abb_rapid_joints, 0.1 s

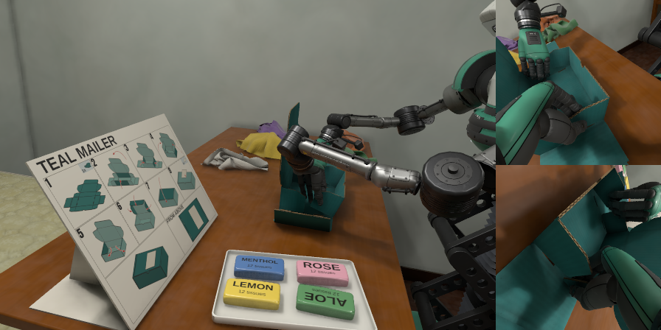R joints 48 42 -52 98 63 -56 -61, 550 -112 24, 48 -12 -87, -1 99 -14, 0, tips 16 40 123, 21 53 125, 4 53 124, -12 53 122, -28 51 110. L joints 58 29 -47 71 93 -93 -61, 492 115 51, -27 -1 -96, 9 100 -4, 0, tips 16 -41 123, 22 -53 125, 4 -52 125, -12 -50 122, -27 -50 109. Torso joints 234. Base. Camera 478 1004 434, 23 -92 -32, -96 -26 5
T_ROB_R: MoveAbsJ [48.5,41.6,-52.5,98.3,62.8,-56.5,-60.9], vmax, fine, tool0;
T_ROB_R: g_MoveTo 0.0;
T_ROB_R: Set_thumb [16.0,40.3,123.2];
T_ROB_R: Set_index [21.2,53.1,124.6];
T_ROB_R: Set_middle [4.0,52.6,124.4];
T_ROB_R: Set_ring [-12.0,52.7,122.3];
T_ROB_R: Set_little [-27.6,51.5,109.6];
T_ROB_L: MoveAbsJ [57.9,29.2,-46.9,70.9,92.9,-92.8,-60.5], vmax, fine, tool0;
T_ROB_L: g_MoveTo 0.0;
T_ROB_L: Set_thumb [15.6,-40.9,123.4];
T_ROB_L: Set_index [21.5,-53.4,125.3];
T_ROB_L: Set_middle [3.9,-52.1,124.7];
T_ROB_L: Set_ring [-12.3,-50.1,121.7];
T_ROB_L: Set_little [-27.1,-50.1,109.4];
Set_torso [234.3];
Set_base [0.0,0.0,0.0];

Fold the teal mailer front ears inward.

T_ROB_R: MoveAbsJ [47.7,41.9,-52.8,99.3,60.3,-54.8,-60.4], vmax, fine, tool0;
T_ROB_R: Set_thumb [17.5,56.6,116.7];
T_ROB_R: Set_index [20.2,40.6,119.1];
T_ROB_R: Set_middle [4.7,49.4,123.2];
T_ROB_R: Set_ring [-12.0,48.6,120.3];
T_ROB_R: Set_little [-27.5,51.9,109.6];
T_ROB_L: MoveAbsJ [57.6,27.9,-47.8,67.3,91.6,-91.8,-63.1], vmax, fine, tool0;
T_ROB_L: Set_thumb [17.6,-59.4,115.9];
T_ROB_L: Set_index [19.9,-42.0,120.8];
T_ROB_L: Set_middle [4.4,-46.5,122.2];
T_ROB_L: Set_ring [-12.0,-47.5,120.5];
T_ROB_L: Set_little [-27.9,-50.8,109.4];
Set_base [0.0,-0.1,0.0];
